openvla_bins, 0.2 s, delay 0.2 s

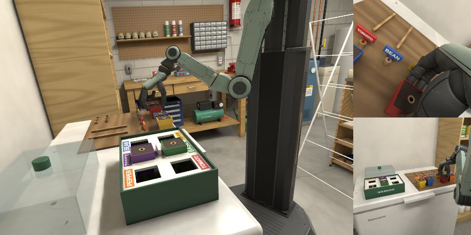R -107 -57 958, 8 95 30, -96 16 -24, 55, tips 20 19 149, 31 93 150, 8 93 150, -14 49 80. Base. Camera 297, -8 -95 -30

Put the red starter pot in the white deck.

128 128 128 128 128 128 83 129 128 128 127 130 128 128 129 128 128 128 128 128 128 128
